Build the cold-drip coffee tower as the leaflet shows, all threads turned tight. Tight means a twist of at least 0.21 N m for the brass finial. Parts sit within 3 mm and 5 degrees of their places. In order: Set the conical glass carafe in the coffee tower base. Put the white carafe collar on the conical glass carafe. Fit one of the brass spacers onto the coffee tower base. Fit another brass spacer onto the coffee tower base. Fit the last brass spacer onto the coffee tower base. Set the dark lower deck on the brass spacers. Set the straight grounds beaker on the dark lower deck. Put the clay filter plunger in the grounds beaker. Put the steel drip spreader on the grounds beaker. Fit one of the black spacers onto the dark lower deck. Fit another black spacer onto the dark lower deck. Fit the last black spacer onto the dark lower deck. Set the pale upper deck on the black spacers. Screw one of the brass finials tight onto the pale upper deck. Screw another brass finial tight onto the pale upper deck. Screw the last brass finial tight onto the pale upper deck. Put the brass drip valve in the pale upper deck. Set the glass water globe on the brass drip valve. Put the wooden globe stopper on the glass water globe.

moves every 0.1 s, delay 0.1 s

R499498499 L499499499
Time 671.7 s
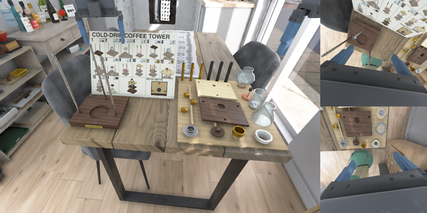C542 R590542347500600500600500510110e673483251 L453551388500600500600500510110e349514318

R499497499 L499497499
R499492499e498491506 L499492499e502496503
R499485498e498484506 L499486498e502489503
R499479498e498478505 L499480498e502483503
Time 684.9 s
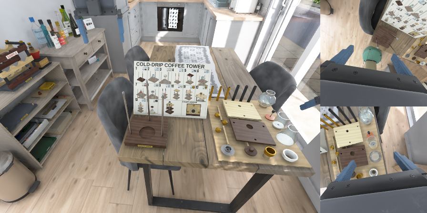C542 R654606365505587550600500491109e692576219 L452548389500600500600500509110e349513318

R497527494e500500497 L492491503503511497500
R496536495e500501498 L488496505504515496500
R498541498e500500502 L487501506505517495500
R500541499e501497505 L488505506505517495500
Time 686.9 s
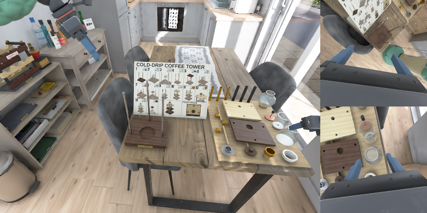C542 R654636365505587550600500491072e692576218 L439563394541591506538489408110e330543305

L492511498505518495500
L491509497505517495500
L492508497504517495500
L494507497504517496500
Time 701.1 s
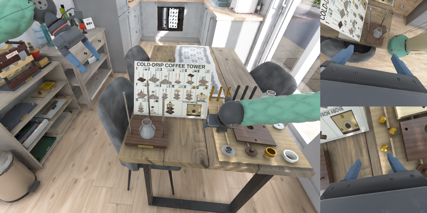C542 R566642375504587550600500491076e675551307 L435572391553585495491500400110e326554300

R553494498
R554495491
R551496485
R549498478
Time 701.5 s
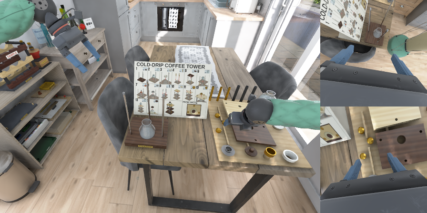C542 R593640374504587550600500491076e690557273 L435572391553585495491500400110e326554300

R546499473
R543499469e509514436
R541500466e505518434
R540501464e501520432
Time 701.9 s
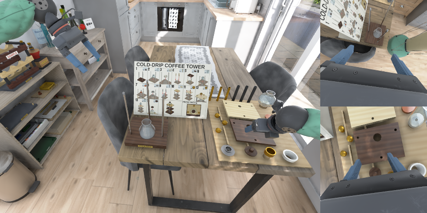C542 R610640364504586550600500491076e694561250 L435572392553585495491500400110e326554300

R541501463
R540502463
R539504464
R537508469e490504449
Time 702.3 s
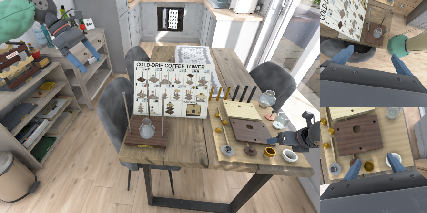C542 R630642347504586550600500491076e692569211 L434572392553585495491500400110e326554301

R532512477e491504464
R521514489e496502487
R510513499e501499506
R502507502e503498510
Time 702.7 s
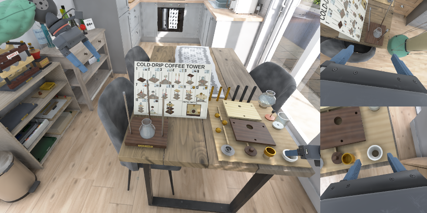C541 R641646340504586550600500491076e689570200 L435571393553585495491500400110e326554302

Re502499507
R499498499
hold
hold
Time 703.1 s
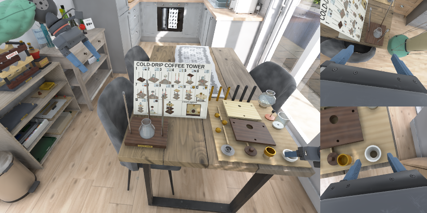C542 R642649340504587550600500491076e689570201 L434572392553585494491499400110e326554301

hold
hold
hold
hold
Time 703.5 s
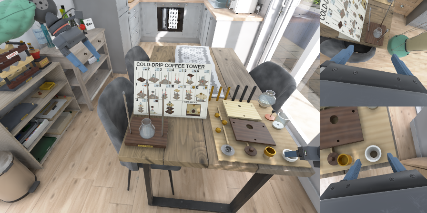C542 R642649341504587550600500491076e690570201 L435572392553585495491499400110e326554301

R498497499
hold
hold
hold
R499501501
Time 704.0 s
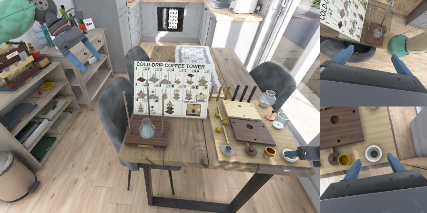C542 R642648341504586550600500491076e690570201 L434571392553585495491499400110e326554301

R499504503
R499508506
R499512508
R499514508
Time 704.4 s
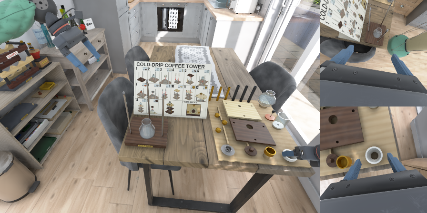C542 R642652343504586550600500491076e690569204 L435571392553585495491499400110e326554301

R500514508
R500510506e505492522
R500505503e504490518
Re502494513
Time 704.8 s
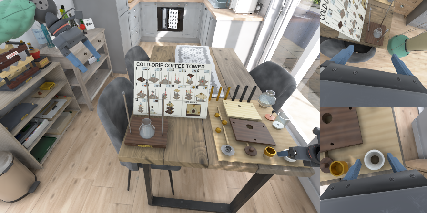C542 R642657346504587550600500491076e692568211 L434572392553585495491499400110e326554301

R499499499
hold
R499498499500500500474
hold
hold
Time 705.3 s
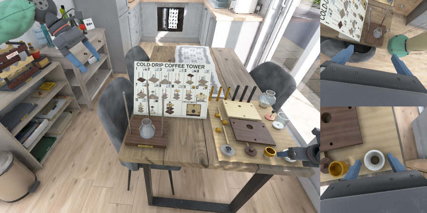C542 R642658346504586550600500491073e693566213 L434572392553585495491499400110e326554301

hold
hold
hold
R500490499
R499480499
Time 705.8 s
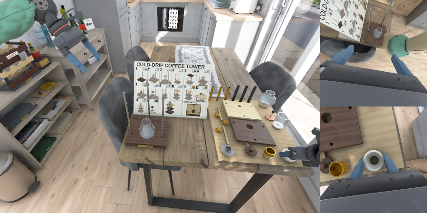C542 R642658346504587550600500491055e693566213 L434572392553585495491499400110e326554301

R494466501
R487456505e501500504
R475457511e504500519
R464466516e506499538
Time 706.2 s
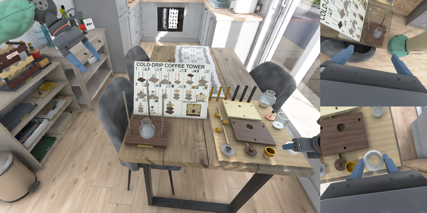C542 R638643348504587550600500491054e692566211 L434571392553585495491500400110e326554301

R456480520e507495555
R452491522e506493565
R451496522
R449499522
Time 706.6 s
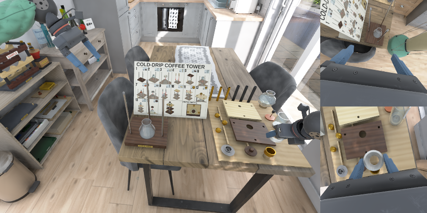C542 R619636357505587550600500491054e695564229 L435572392553585494491499400110e326554301

R449498522
R448499520
R448499517
R447498515e481486577 Le504502504
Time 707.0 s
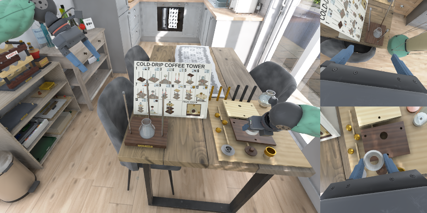C542 R595636367505587550600500491054e692558268 L435571392553585495491499400110e326554300

R446497511e476486575
R446497507e472489572
R445498503e468492570
R445497500e466494566
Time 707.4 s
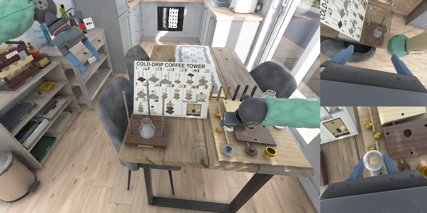C542 R575636371505586550600500491054e684554290 L435571392553585494491499400110e327554300

R445497496e464494563
R447496493e462497558
R446495489e458498557
R447497486e454499555
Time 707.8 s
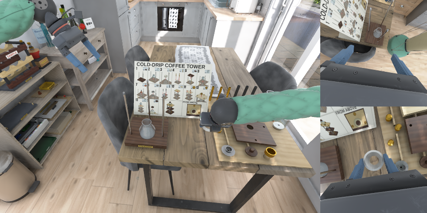C542 R548635368505587550600500491054e665551322 L435572391553585494491499400110e327554300

R447496485e450499553
R448496483e450501549
R448495481e447504546
R449495479e444505543
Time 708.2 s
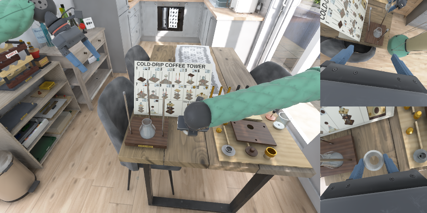C542 R529634362505586550600500491054e650551338 L435572391553585494491499400110e327554300

R450496480e442507539
R448494482e440503537
R449495485e441504532
R448494489e440504528
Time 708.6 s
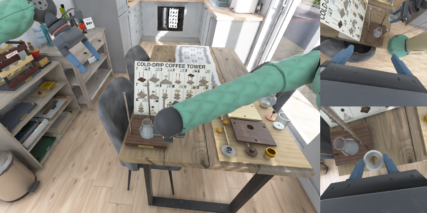C542 R504633354505586550600500491054e618553359 L435572391553585495491500400110e327554299

R451494496e447504522
R455492506e454502516
R470492521e476498508
R486492535e496495501
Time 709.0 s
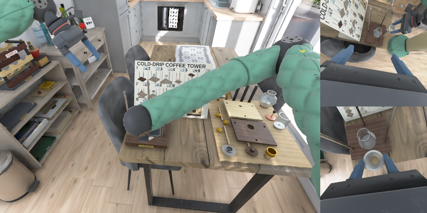C542 R486630355505587550600500491054e601553365 L435571391553585495491499400110e328554300

R498494544500499501500e510495497
R503497546e512499495
R503500537e507503497
R502505522e502506499
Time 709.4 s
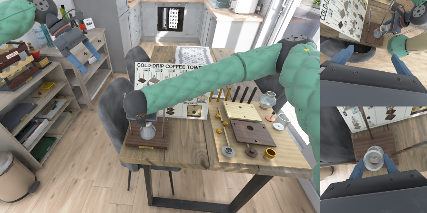C542 R484629375504587549600500491054e603550365 L435572391553585494491499400110e327554300

R501503510e499505500
R501504501
R501504498
R501501499
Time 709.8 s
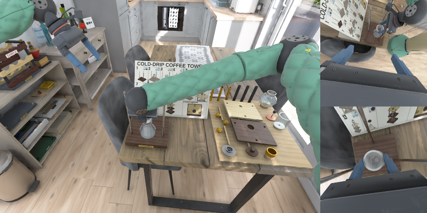C542 R485631377504587550600500491054e603551364 L435571391553585495491499400110e328554299

hold
hold
R501499499
hold
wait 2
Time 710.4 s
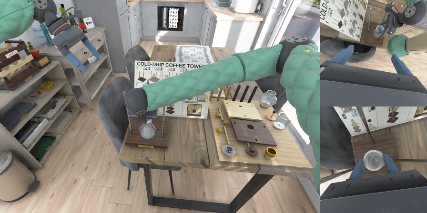C542 R485632377504587550600500491054e603552364 L435571391553585495491499400110e328554299

hold
hold
R502499498
R503499498
hold
R501498499
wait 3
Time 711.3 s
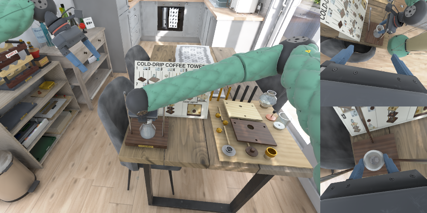C542 R485632377504587550600500491054e604552364 L435571391553585495491499400110e328554299

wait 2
R501499500
R501500500501501499500
R501502500
R500503499
R501504499
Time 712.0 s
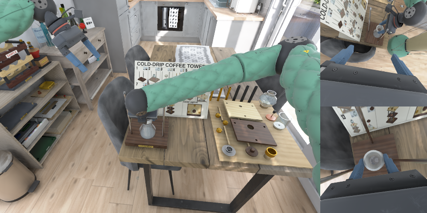C542 R485633377505586550600499491054e603553365 L435571391553585495491500400110e328554299

R501504499
hold
hold
hold
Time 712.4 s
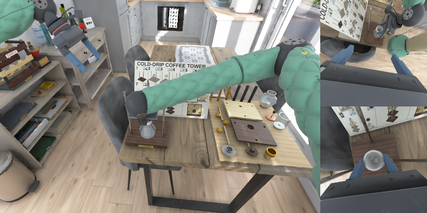C542 R485635377505586550600499491054e603554365 L435571391553585495491499400110e328554299

R501501499
R501503498
R501502498
R501501499500499501516
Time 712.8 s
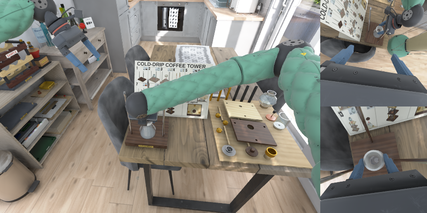C542 R485636377505586550600499491054e603555365 L435571391553585495491500400110e328554299

hold
R501500499500500500500
R501499499
hold
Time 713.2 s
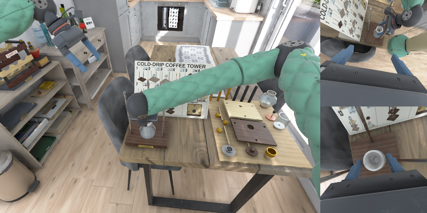C542 R485636377505586550600500491070e603555365 L435571391553585495491500400110e328554299

hold
R501491495e498497501
R500483491500500500464e497490500
R499473488e498486500 Le502501505
R499465486501500500500e500483500
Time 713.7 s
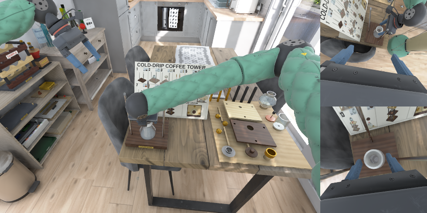C542 R485632375505586550600500491052e602551365 L435571391553585495491499400110e327553299

R500452488502501500500e498475499
R500449487503502500500e498475499
R500447488503502499500e496472498
R501445489503501499500e496469496
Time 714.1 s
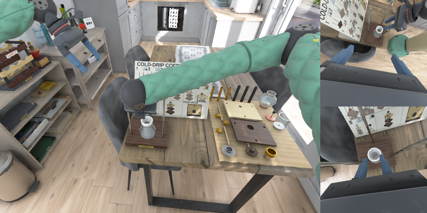C542 R484616370505585553599500490034e602543364 L435572391553585495491500400110e327553299

R506447492503501499500e504472494
R514448496504502500500e513474491
R528459503504502500500e528482486
R540471511504502499500e540490482
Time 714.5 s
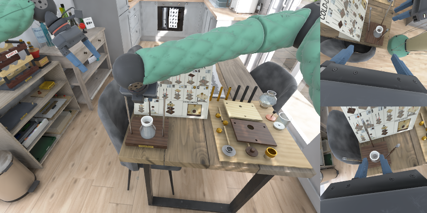C542 R487593367507582557599500488034e605528361 L435572391553585495491500400110e328553299

R548485518504502499500e547499479
R550496521504502500500e549506477
R550505523503501500500e549512475
R547509522502501499500e545517477
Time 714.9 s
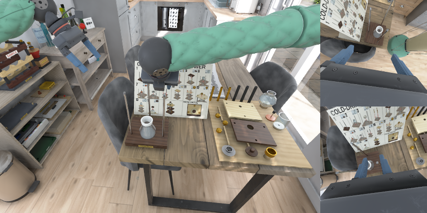C542 R505586374509579561599500485034e625526352 L435572391553585495491500400110e327553300

R548513523503501499500e544518475
R547514523503501500500e541519474
R547515523502501500500e538519473
R547515523503501499500e536518473
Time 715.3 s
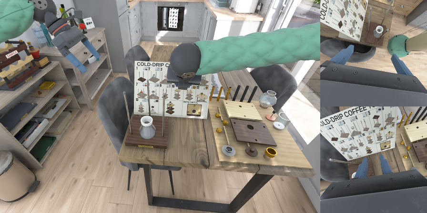C542 R525591385510576564599500484034e644532340 L435572391553585495491500400110e327553299

R546516523503501499500e532518474
R546516524503501500500e530517473
R545517524502501500500
R545517524502501500500
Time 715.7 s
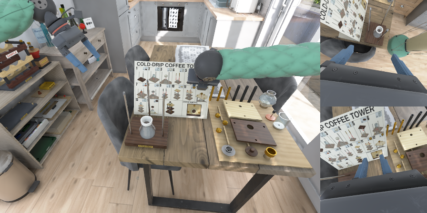C542 R547599397512574567598500483034e662541324 L435571391553585495491500400110e327553299

R544518524e519514478
R544519526501501500500e517512480
R541518527502501499500e513512485
R540520527e510512488
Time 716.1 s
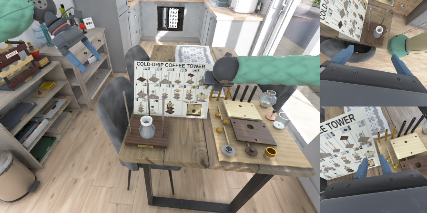C542 R566608409513573568598500481034e671546313 L435571391553585495491500400110e327553300

R537522528501500500500e505511493
R534526531501500500500e501511499
R529528533e498511505
R525530534501501500500e493510512
